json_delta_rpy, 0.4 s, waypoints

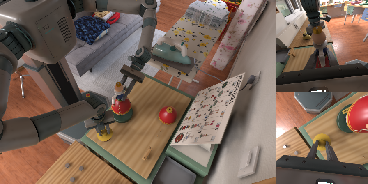R 503 -274 848, 0 0 -100, 76 65 0, 32. L 515 -99 955, -15 -86 -49, -98 17 0, 38. Base. Camera 802 -530 1664, -24 56 -80, 92 40 1

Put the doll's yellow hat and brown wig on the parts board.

{"right": {"position": {"x": 0.5, "y": 0.4, "z": -10.0}, "rotation": {"roll": 0.1, "pitch": -0.2, "yaw": 0.0}, "grip": 0.17}, "left": {"position": {"x": -0.2, "y": -0.3, "z": -4.0}, "rotation": {"roll": 0.1, "pitch": 0.0, "yaw": 0.0}, "grip": 0.23}, "base": {"forward": 0.0, "left": 0.1, "turn_left": 0.0}}
